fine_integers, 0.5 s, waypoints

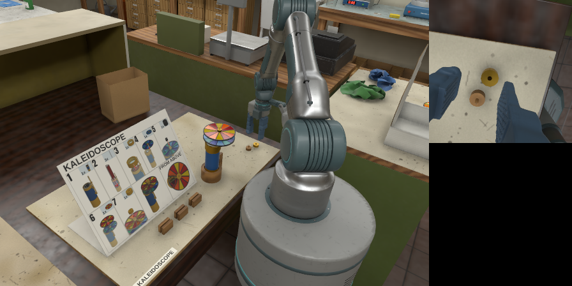R 419 -387 80, -6 1 -100, -100 0 6, 45. Camera -224 640 849, 54 -62 -57, -73 -68 5
41929,-38654,7963,21881,-21963,-782,4530

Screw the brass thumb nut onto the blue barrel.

41818,-38549,2513,21880,-21963,-801,3430
